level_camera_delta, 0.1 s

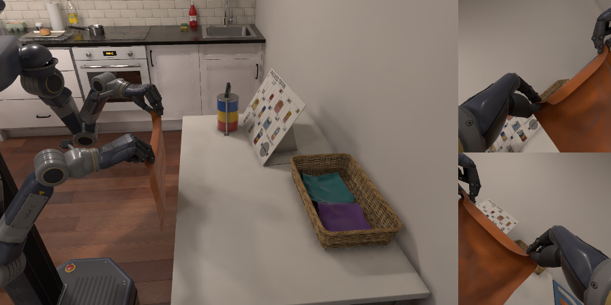R -219 494 712, 60 70 37, 60 -71 37, 0, tips 15 47 123, 26 50 125, 2 46 124, -10 43 56, -22 42 51. L -240 484 974, 66 70 -27, -65 71 27, 0, tips 15 -36 126, 22 -50 125, 8 -47 126, -10 -43 56, -22 -42 51. Base. Camera 1604, 0 55 83, 100 0 0

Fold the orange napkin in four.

R507508500500500500501t503518492i495488495m503492495r500500500l500500500 L507509501500500500501t503473490i498512495m497510495r500500500l500500500 B500500500
